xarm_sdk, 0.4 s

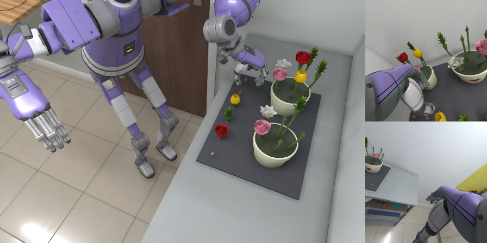R 390 -393 1196, 0 0 -100, 100 0 0, 96, tips 15 -12 123, 21 106 124, 4 106 125, -13 107 122. L 510 167 1030, -1 1 -100, -64 -77 0, 45, tips 15 -17 124, 24 -77 125, 6 -77 125, -10 -41 66. Base. Camera 863 -381 1666, -48 36 -80, 65 76 -5
right.set_servo_cartesian([389.8, -392.7, 1196.3, -180.0, 0.0, 90.0])
right.set_gripper_position(850)
right.move_thumb(15.0, -12.0, 123.1)
right.move_index(21.1, 105.6, 124.2)
right.move_middle(4.0, 106.3, 125.3)
right.move_ring(-12.5, 106.7, 121.6)
left.set_servo_cartesian([509.7, 166.5, 1029.7, -179.9, 0.9, -39.9])
left.set_gripper_position(401)
left.move_thumb(15.2, -16.7, 124.1)
left.move_index(24.0, -77.0, 125.3)
left.move_middle(5.9, -77.0, 125.3)
left.move_ring(-10.0, -40.7, 65.9)
base.move(0.0, 0.0, 0.0)

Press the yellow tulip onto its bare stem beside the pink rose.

right.set_servo_cartesian([389.6, -392.5, 1196.4, -180.0, 0.0, 90.0])
left.set_servo_cartesian([471.5, 166.5, 975.9, -180.0, 0.2, -39.9])
left.set_gripper_position(402)
left.move_thumb(15.2, -16.6, 124.1)
left.move_index(23.9, -77.1, 125.2)
left.move_middle(5.9, -77.1, 125.2)
left.move_ring(-10.0, -40.7, 66.0)
base.move(-0.1, 0.1, 0.0)
